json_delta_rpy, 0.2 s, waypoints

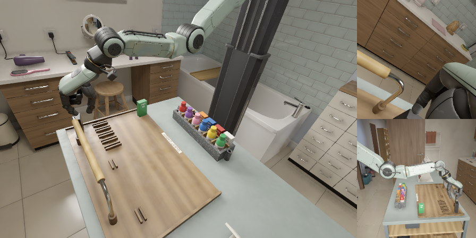R 849 -41 123, -4 -7 -100, 95 -30 -2, 12, tips 19 34 148, 21 78 150, 8 52 89, -13 49 80. Base. Camera 966 550 527, -57 -55 -61, -75 65 12

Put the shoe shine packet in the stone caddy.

{"arm": {"position": {"x": 19.6, "y": -9.5, "z": -3.2}, "rotation": {"roll": 0.2, "pitch": -1.1, "yaw": -0.4}, "thumb": {"thumb_x": 0.1, "thumb_y": -0.2, "thumb_z": 0.0}, "index": {"index_x": -0.7, "index_y": -0.9, "index_z": 0.0}, "middle": {"middle_x": 0.0, "middle_y": 0.1, "middle_z": 0.2}, "ring": {"ring_x": 0.0, "ring_y": 0.0, "ring_z": 0.1}}}
